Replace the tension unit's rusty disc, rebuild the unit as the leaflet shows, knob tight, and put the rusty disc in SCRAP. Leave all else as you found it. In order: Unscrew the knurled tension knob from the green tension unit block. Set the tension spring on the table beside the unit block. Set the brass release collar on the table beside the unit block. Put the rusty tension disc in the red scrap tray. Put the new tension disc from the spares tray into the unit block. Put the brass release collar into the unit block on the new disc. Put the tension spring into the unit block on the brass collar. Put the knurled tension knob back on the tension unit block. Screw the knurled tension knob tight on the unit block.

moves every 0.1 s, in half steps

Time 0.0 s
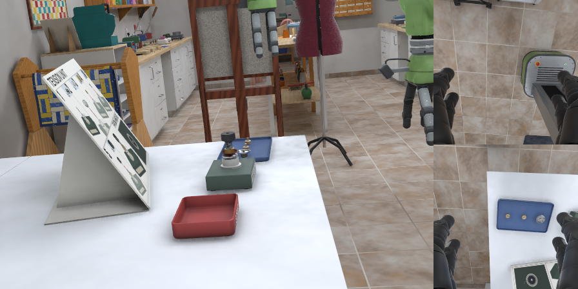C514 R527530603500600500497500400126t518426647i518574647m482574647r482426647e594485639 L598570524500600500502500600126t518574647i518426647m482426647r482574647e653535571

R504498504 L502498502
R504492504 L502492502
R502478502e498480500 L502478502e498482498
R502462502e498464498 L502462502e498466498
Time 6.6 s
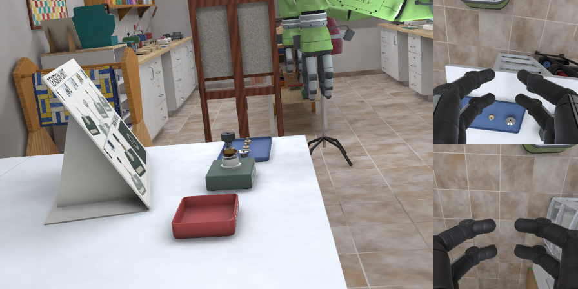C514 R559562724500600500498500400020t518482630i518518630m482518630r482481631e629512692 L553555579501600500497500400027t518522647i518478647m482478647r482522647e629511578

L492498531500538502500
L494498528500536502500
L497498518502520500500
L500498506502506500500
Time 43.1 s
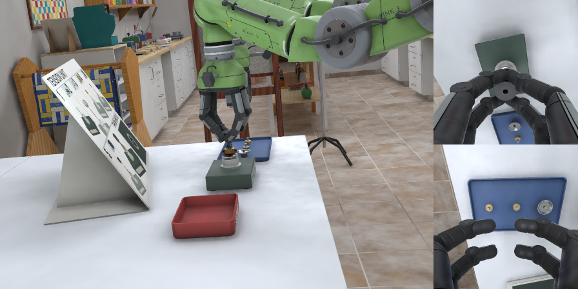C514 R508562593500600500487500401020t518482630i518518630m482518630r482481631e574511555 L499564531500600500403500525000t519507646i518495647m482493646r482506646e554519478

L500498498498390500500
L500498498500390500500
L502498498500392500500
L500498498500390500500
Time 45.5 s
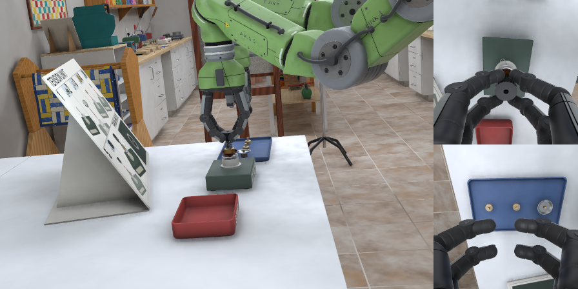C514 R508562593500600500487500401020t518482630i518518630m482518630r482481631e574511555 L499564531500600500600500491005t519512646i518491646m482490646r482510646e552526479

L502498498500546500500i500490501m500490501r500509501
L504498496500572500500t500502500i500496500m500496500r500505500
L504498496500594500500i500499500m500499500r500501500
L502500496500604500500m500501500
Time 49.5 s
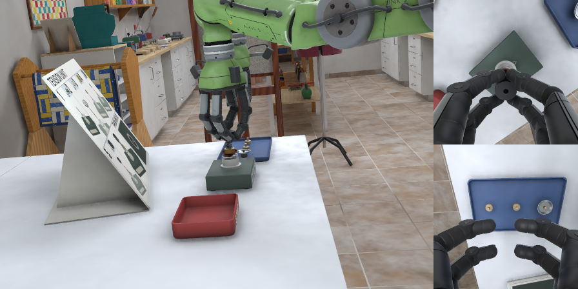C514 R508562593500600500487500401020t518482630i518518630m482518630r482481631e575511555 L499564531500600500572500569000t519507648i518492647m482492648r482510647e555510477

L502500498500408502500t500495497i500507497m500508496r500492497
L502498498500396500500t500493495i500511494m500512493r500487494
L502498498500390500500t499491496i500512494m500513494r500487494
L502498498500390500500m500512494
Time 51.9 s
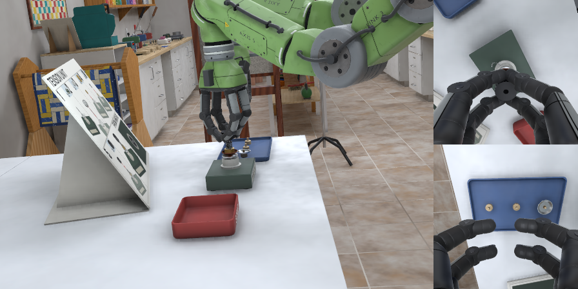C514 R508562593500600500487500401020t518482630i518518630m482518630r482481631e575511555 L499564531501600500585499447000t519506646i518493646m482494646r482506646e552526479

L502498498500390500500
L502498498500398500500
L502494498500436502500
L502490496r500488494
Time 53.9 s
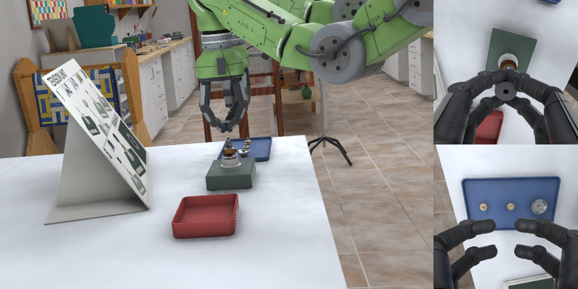C514 R507562589500600500487500401020t518482630i518518630m482518630r482481631e575511553 L498558527500600500599500510000t519506646i518493646m482494646r482506646e551524479

R487496429 L481492427500484500500t499492496
R484494413 L476498413500484500500
R482494407 L474502406500484500500
R482496405 L474504406500484498500
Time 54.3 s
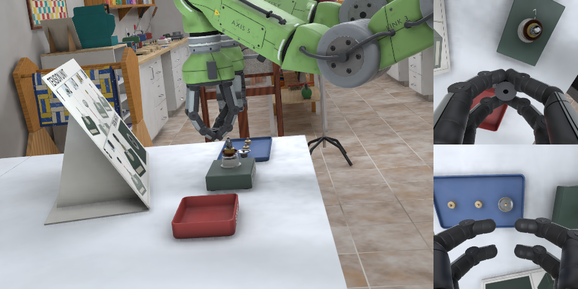C514 R503561570500600501487501401020t518482630i518518630m482518630r482481631e576513547 L492558508500600501597500523000t519506646i518493646m482494646r482506646e552524468

R482496405 L472504406500484498500
R484496407 L472504406498484500500
R482496405 L471504404498482500500
R482496405e486498473 L473504404498482500500
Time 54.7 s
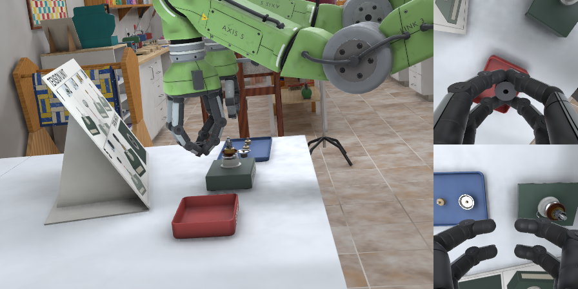C514 R499561550500600501487501401020t518482630i518518630m482518630r482481631e574514541 L486559487501600501594499535000t519506646i518493646m482494646r482506646e552524458

R484494409e484494475 L474504406498484500500
R487500419 L472502406500484502500
R487504433 L472504406500484500500
R493508456 L474504406498484500500
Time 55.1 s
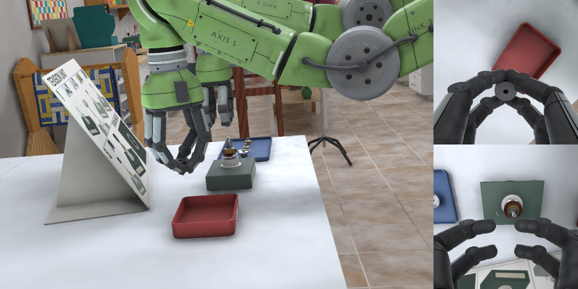C514 R495561533501600501487501401020t518482630i518518630m482518630r482481631e571514535 L479561466501600501589499546000t519506646i518493646m482494646r482506646e550525450

R498512476 L474504408498484500500
R501510490 L472502408498484500500
L472502406498484500500
L474502406498484502500
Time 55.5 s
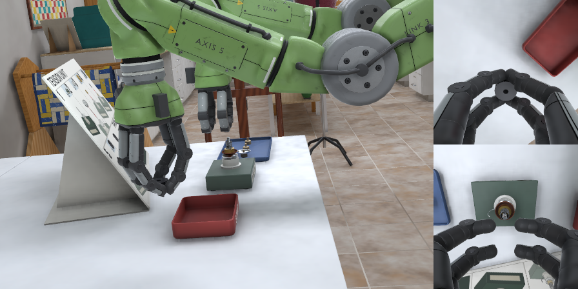C514 R495563531500600500487500401020t518482630i518518630m482518630r482481631e571515534 L473562445501600500582499557000t519506646i518493646m482494646r482506646e545525442

R502498502 L474502408500482502500
L476502415500482502500
L479502425498484500500
L484500443498484500500
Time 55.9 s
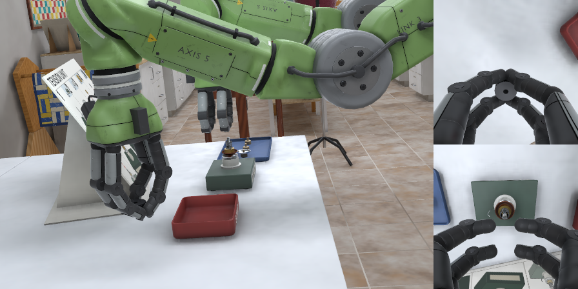C514 R495563531500600500487500401020t518482630i518518630m482518630r482481631e571515535 L468563429501600501575499566000t519506646i518493646m482494646r482506646e540524434

L491498462498486502500
L499498482498492502500
Le500482498
Le500482500
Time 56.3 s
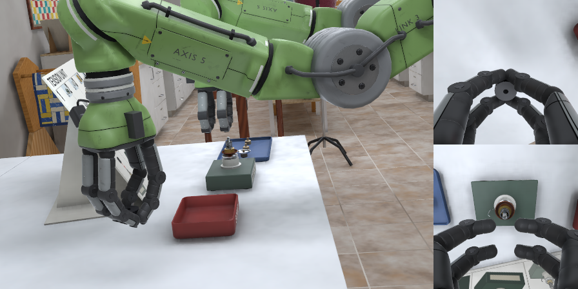C514 R495563531500600500487500401020t518482630i518518630m482518630r482481631e571515535 L466563423500600500570500571000t519506646i518493646m482494646r482506646e539524432

hold
L502498502
hold
L502498502
R502500502 L502498506
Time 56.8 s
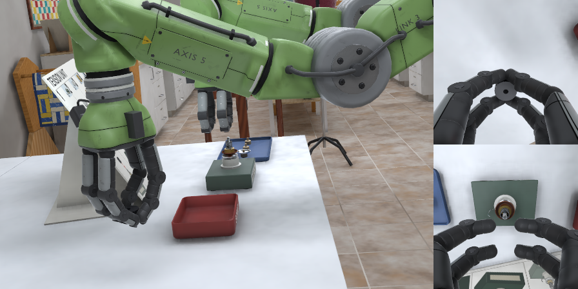C514 R495563531500600500487500401020t518482630i518518630m482518630r482481631e571515535 L466563424500600500570500571000t519506646i518493646m482494646r482506646e539524432

hold
hold
hold
R502508502
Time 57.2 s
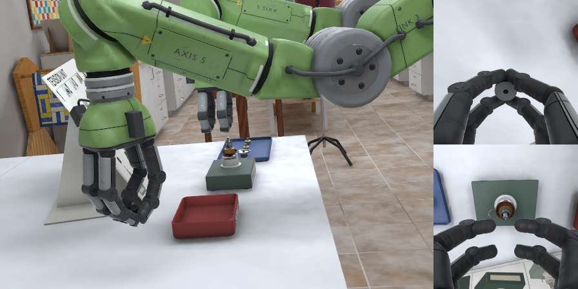C514 R495563531500600500487500401020t518482630i518518630m482518630r482481631e571515535 L466563424500600500570500571000t519506646i518493646m482494646r482506646e539524432

R502520502
R502528502
R502528502
R502524502
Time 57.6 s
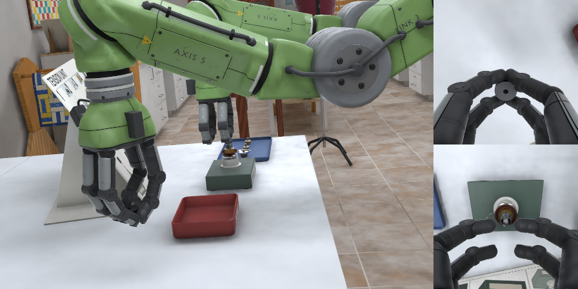C514 R495569531501600500487500401020t518482630i518518630m482518630r482481631e571518535 L466563424500600500570500571000t519506646i518493646m482494646r482506646e539524432

R502518500
R502510500
hold
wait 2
Rt500505500i500495500m500495500r500505500
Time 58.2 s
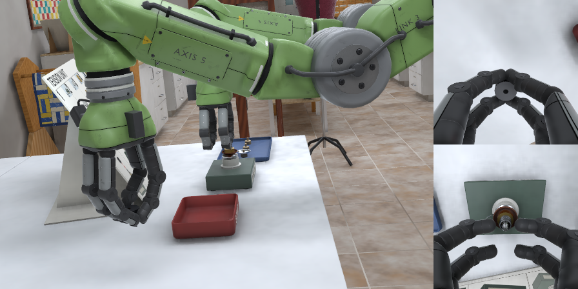C514 R495572531500600500487500401020t518482630i518518630m482518630r482481631e571519535 L466563424500600500570500571000t519506646i518493646m482494646r482506646e539524432

hold
Rt500505500i500495500m500495500r500505500
Rt500503500i500495500m500495500r500505500
Rt500498500i500501500m500495500r500505500
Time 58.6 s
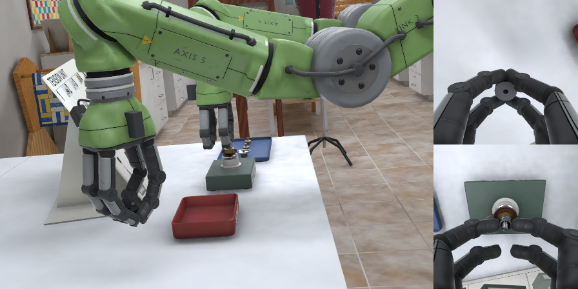C514 R495571531500600500487500401011t518487631i518514631m482512630r482487631e571519535 L466563424500600500570500571000t519506646i518493646m482494646r482506646e539524432

Ri500501500m500495500r500505500
Rm500495500r500505499
Rm500495500r500505500
Rt500503499i500497499m500499499r500502499
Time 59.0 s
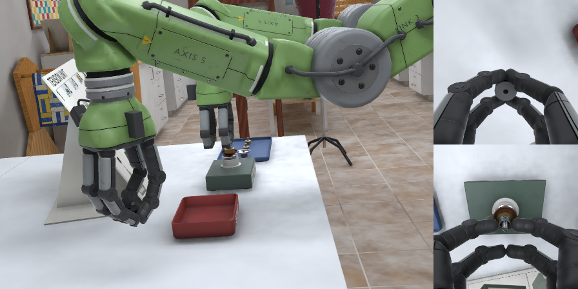C514 R495572531500600500487500401014t518484631i518514631m482507631r482493631e571519535 L466563424500600500570500571000t519506646i518493646m482494646r482506646e539524432

Rt500504499i500495498m500498498r500503498
Rt500506500i500495500m500497500r500503500
Rt500501500i500498499m500498499r500502499
Rt500501499i500497498m500497498r500503498
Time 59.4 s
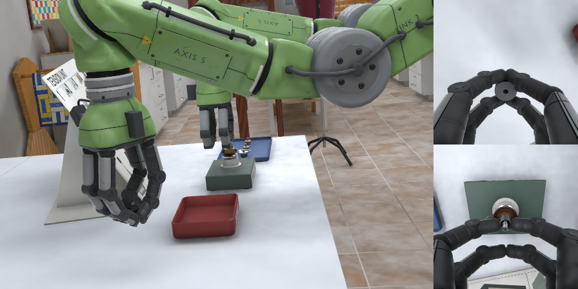C514 R495571531500600500487500401010t518487631i518513631m482507631r482493631e571519535 L466563424500600500570500571000t519506646i518493646m482494646r482506646e539524432

hold
R504496502t500503498i500496498m500496498r500504498
R502488502
R502482502
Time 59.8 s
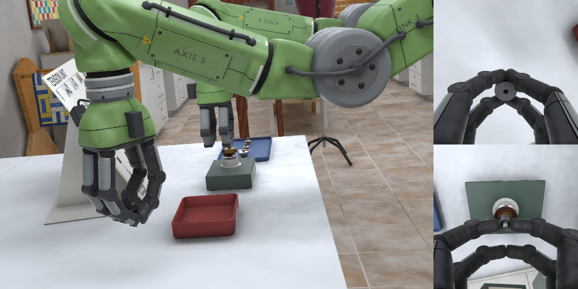C514 R495570531500600500487500401010t518487630i518513630m482506630r482494630e572519535 L466563424500600500570500571000t519506646i518493646m482494646r482506646e539524432

R502476500
R504472500
R502468500
R508472497
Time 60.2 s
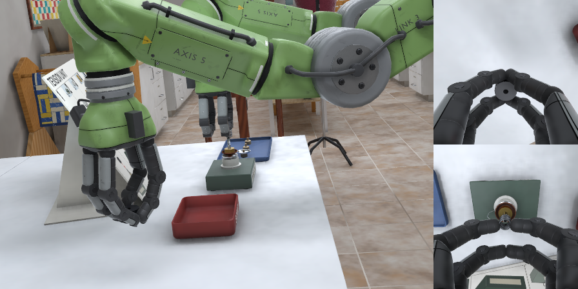C514 R495565531500600500487500401010t518487630i518513630m482506630r482494630e571516535 L466563424500600500570500571000t519506646i518493646m482494646r482506646e539524432

R515476489
R530484474
R547492455
R560500444
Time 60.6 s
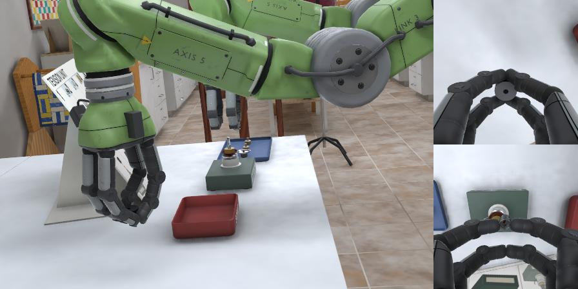C514 R501561525500600500487500401010t518487630i518513630m482506630r482494630e576516533 L466563424500600500570500571000t519506646i518493646m482494646r482506646e539524432

R568504437
R566516439e547510491
R557532448
R541548461
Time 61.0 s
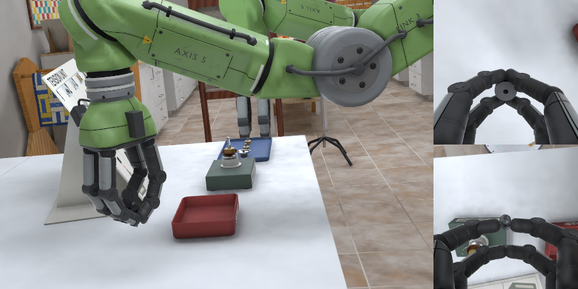C514 R514565512500600501487501401010t518487630i518513630m482506630r482494630e588519531 L466563424500600500570500571000t519506646i518493646m482494646r482506646e539523432

R526562474
R517568487
R508568497
R504562500
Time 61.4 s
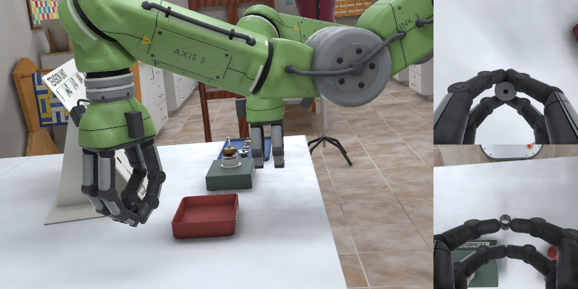C514 R518580509501600501487501401010t518487630i518513630m482506630r482494630e591527531 L466563424500600500570500571000t519506646i518493646m482494646r482506646e539523432

R502550500
R504536502
R502524502
R502516502
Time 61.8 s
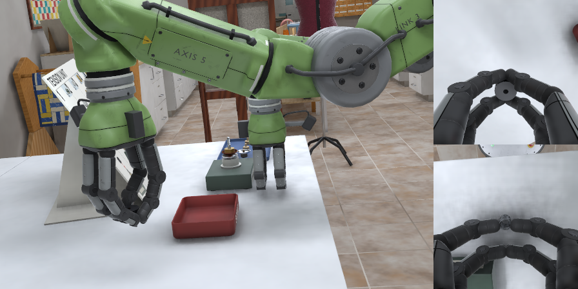C514 R518588509501600500487500401010t518487630i518513630m482506630r482494630e592530531 L466563424500600500570500571000t519506646i518493646m482494646r482506646e539524432

hold
hold
hold
R502498502t500501499i500498499m500498499r500502499
Rt500501500i500499500m500499500r500501500
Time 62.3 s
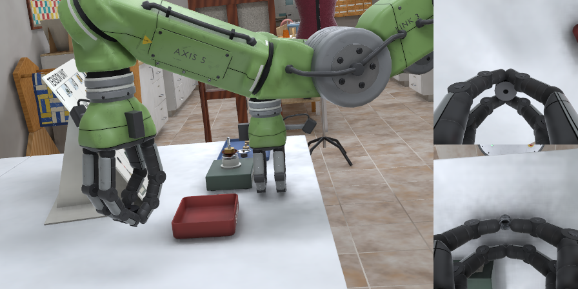C514 R518589509500600500487500401010t518487630i518513630m482506630r482494630e592531532 L466563424500600500570500571000t519506646i518493646m482494646r482506646e539524432

R502496502t500499500i500501500m500501500r500499500
Rt500498500i500502500m500502500r500498500
R502496500t500497500i500502500m500503500r500497500
R502494500t500497500i500503500m500503500r500497500
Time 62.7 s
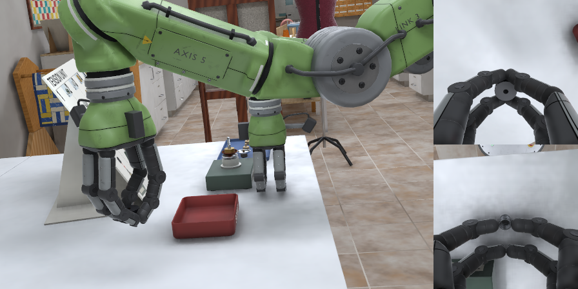C514 R518589509500600500487500401014t518485630i518515631m482508631r482492631e592531532 L466563424500600500570500571000t519506646i518493646m482494646r482506646e539524432

R502486500t500495500i500506500m500510500r500490500
R502474502t500498500i500503500
R500456502
R498440504
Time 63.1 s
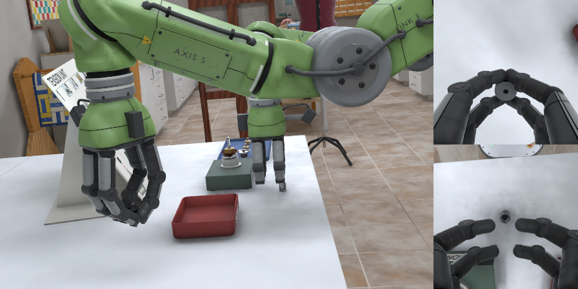C514 R518585509500600500487500401021t518481630i518519631m482517631r482483631e592529531 L466563424500600500570500571000t519506646i518493646m482494646r482506646e539524432

R491428513
R482426523
R468434534
R457448545
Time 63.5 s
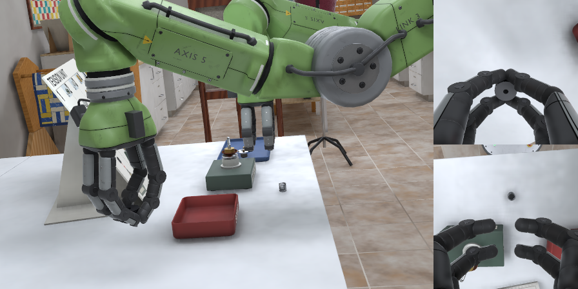C514 R513568513500600500487500401021t518482630i518518631m482518631r482482631e587522531 L466563424500600500570500571000t519506646i518493646m482494646r482506646e539524432

R447466554
R442480558
R446492556
R453498551
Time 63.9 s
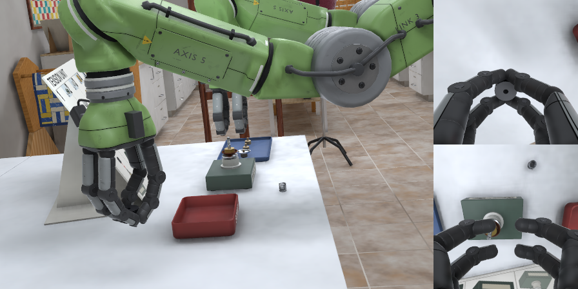C514 R501563525501600500487500401021t518482630i518518631m482518631r482482631e576517533 L466563424500600500570500571000t519506646i518493646m482494646r482506646e539524432

R466500538
R478500526
R491500513
R500500504
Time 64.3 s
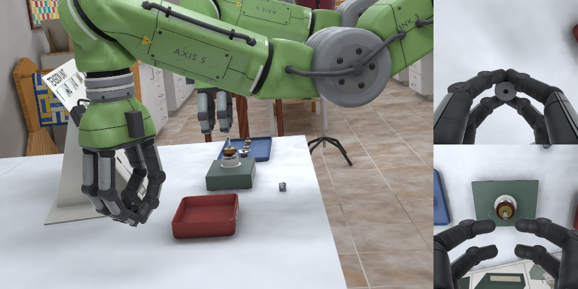C514 R495563531501600500487500401021t518482630i518518631m482518631r482482631e571516535 L466563424500600500570500571000t519506646i518493646m482494646r482506646e539524432

hold
hold
R502512500
R502526500
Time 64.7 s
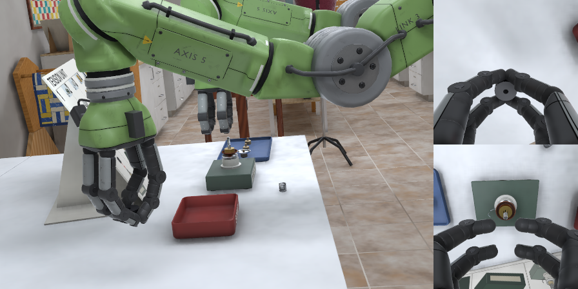C514 R495564531500600500487500401021t518482630i518518631m482518631r482482631e571517535 L466563424500600500570500571000t519506646i518493646m482494646r482506646e539524432

R502532500
R502534500
R504532502
R504522502
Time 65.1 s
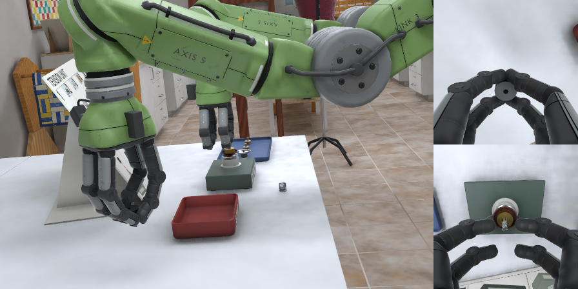C514 R495572531501600500488500401021t518482630i518518631m482518631r482482631e571521535 L466563424500600500570500571000t519506646i518493646m482494646r482506646e539524432

R504510502
R502502502
hold
hold
Rt500503500i500497500m500497500r500503500
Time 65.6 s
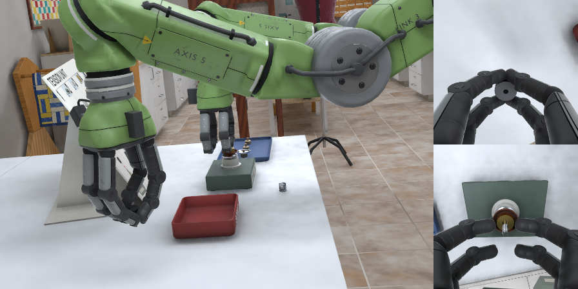C514 R495573531500600500487500401021t518482630i518518631m482518631r482482631e572522535 L466563424500600500570500571000t519506646i518493646m482494646r482506646e539524432

Rt500506500i500495500m500495500r500505500
Ri500495500m500495500r500505500
Rt500499500i500499500m500495500r500505500
Ri500500499m500495500r500505500
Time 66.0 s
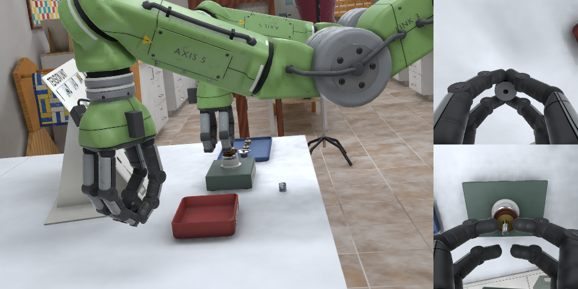C514 R495573531500600500487500401015t518485631i518516631m482512631r482488631e572521535 L466563424500600500570500571000t519506646i518493646m482494646r482506646e539524432

Rm500495500r500505500
Rm500495500r500505500
Rm500495500r500505500
Rt500502500i500498500m500499499r500502499
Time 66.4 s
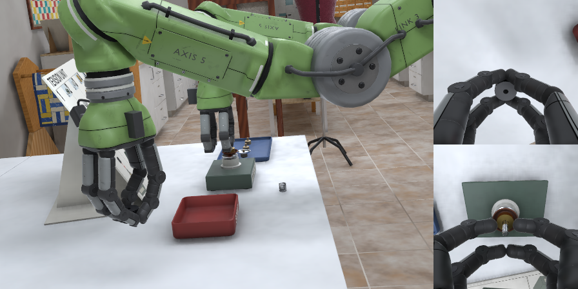C514 R495573531500600500487500401015t518484631i518516630m482507631r482493631e572522535 L466563424500600500570500571000t519506646i518493646m482494646r482506646e539524432

Rt500505498i500494498m500496497r500504497
Rt500505498m500495496r500505496
Ri500494497
R502498500m500496498r500504498
R502496500
R502492500t500504498
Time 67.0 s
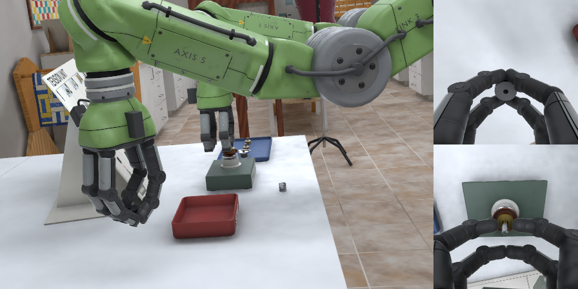C514 R495573531500600500487500401014t518485631i518515630m482506629r482494630e571521535 L466563424500600500570500571000t519506646i518493646m482494646r482506646e539524432

R502486502i500495498m500497499r500503499
R504480502t500503499i500496499m500498500r500502500
R504474502r500502499
R502466500m500498499
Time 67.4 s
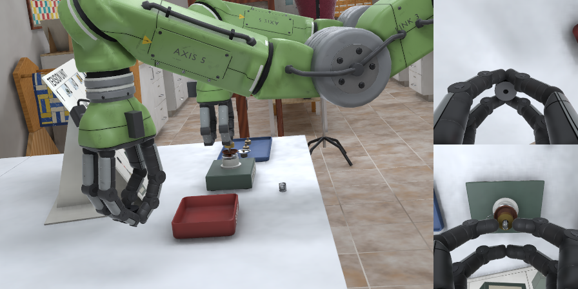C514 R495569531500600500487500401014t518485631i518515631m482507630r482494630e571520535 L466563424500600500570500571000t519506646i518493646m482494646r482506646e539524432

R502462500
R504464500
R516472499
R532478498
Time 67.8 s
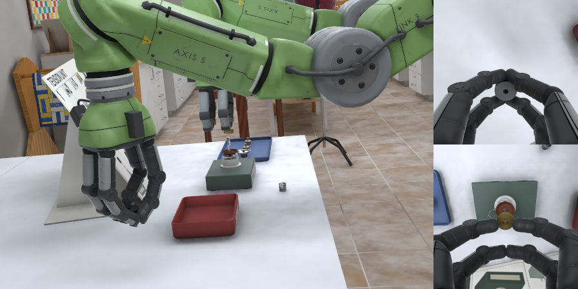C514 R496562531500600500487500401014t518485631i518515631m482507630r482494630e572516535 L466563424500600500570500571000t519506646i518493646m482494646r482506646e539524432

R558488494
R580500491
R588516490
R582532491i500495497m500497498r500503498
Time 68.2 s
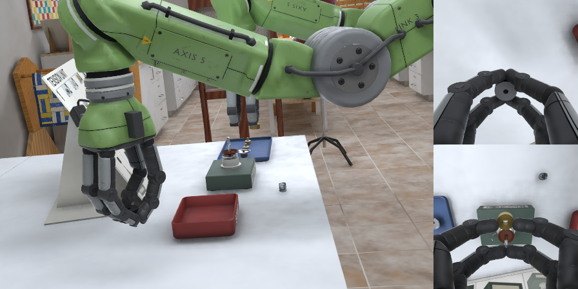C514 R511562529499600500487500401014t518485631i518515631m482507630r482494630e586519535 L466563424500600500570500571000t519506646i518493646m482494646r482506646e539524432

R562552494t500504498i500493497m500495498r500505498
R538568495t500505498
R518574497m500496498r500504498
R508572499t500504499i500495498m500497499r500503499
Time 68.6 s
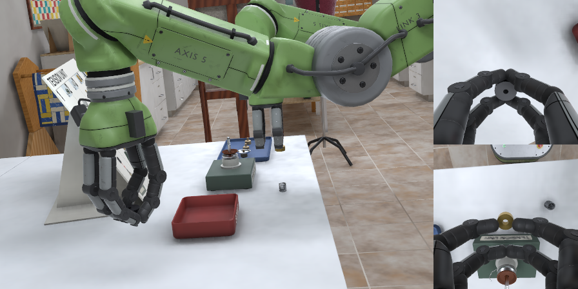C514 R520573528500600500487500401014t518485631i518515631m482506630r482494630e596527535 L466563424500600500570500571000t519506646i518493646m482494646r482506646e539523432

R504562502t500503498
R504550502
R504534500t500504498i500494497r500504498
R504522500t500504498m500496498
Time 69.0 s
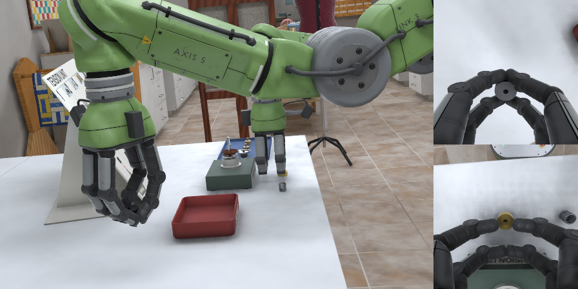C514 R521587528501600500487500401014t518485632i518515631m482506631r482494631e597532535 L466563424500600500570500571000t519506646i518493646m482494646r482506646e539524432

hold
R502502502t500503498m500497498r500503498
Ri500495497
hold
Ri500496498m500498499r500502499
Rt500501500i500498500m500499500r500501500
R502498500t500499500i500501500m500501500r500499500
Rt500498500m500501500r500499500
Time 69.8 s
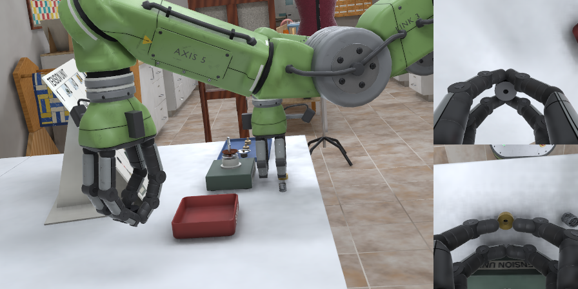C514 R521588528500600500487500401014t518485631i518516631m482507631r482493631e597532535 L466563424500600500570500571000t519506646i518493646m482494646r482506646e539524432

R502496502t500497500i500502500m500502500r500498500
Rt500495500i500506500m500510500r500490500
R502494500t500497500i500505500m500511500r500489500
R502486500i500502500
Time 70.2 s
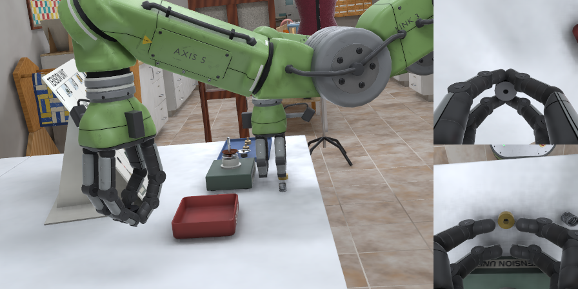C514 R521588528500600500487500401023t518481631i518520631m482515631r482486631e597532535 L466563424500600500570500571000t519506646i518493646m482494646r482506646e539524432

R502476500i500498500m500504500
R500460502t500501500
R496442502
R486430503
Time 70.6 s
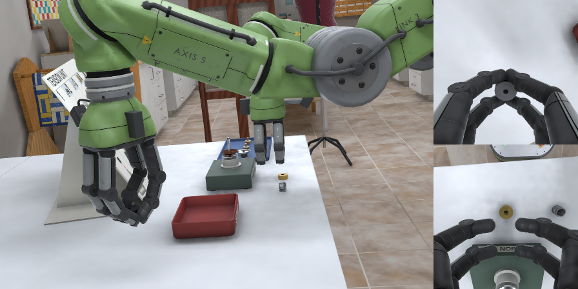C514 R520579528500600500487500401021t518481631i518519631m482518631r482481631e596529535 L466563424500600500570500571000t519506646i518493646m482494646r482506646e539524432

R474428504
R456436505
R442450508
R439468510
